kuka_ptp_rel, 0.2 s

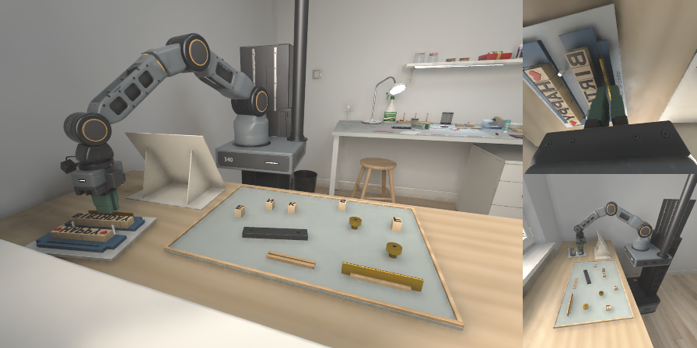R joints 17 56 70 0 54 63, 605 -167 45, -1 0 -100, -99 -17 1, 8. Torso joints 458. Base. Camera 996 361 312, -89 -31 -33, -32 95 -1

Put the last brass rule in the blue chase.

PTP_REL {A1 -1.86, A2 -3.58, A3 1.85, A4 0.67, A5 2.04, A6 1.84}
GRIP(19.0)
